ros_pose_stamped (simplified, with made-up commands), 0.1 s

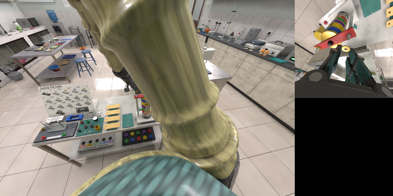R 583 -370 361, 12 -50 -86, 97 24 -1, 23. Base. Head -41 44. Camera 113 -54 804, 55 -47 -69, -65 -76 0
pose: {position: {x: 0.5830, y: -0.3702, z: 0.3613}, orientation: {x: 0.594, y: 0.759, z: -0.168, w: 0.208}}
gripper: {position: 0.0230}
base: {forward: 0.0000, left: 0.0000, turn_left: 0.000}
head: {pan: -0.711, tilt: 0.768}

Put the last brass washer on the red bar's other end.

pose: {position: {x: 0.5819, y: -0.3689, z: 0.3595}, orientation: {x: 0.594, y: 0.759, z: -0.168, w: 0.208}}
gripper: {position: 0.0171}
